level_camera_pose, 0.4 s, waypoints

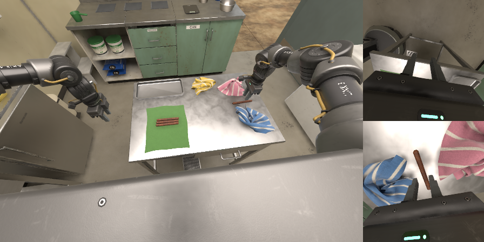R 414 630 545, 0 100 -1, -8 0 100, 28. L -394 575 360, 0 100 0, -13 0 99, 36. Base. Head -7 60. Camera 1537, 0 87 50, 100 0 0
R603658386500600499492500600028 L402644340500600500487500599036 B500500500 E500500

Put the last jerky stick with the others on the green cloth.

R603671386500600500482500598028
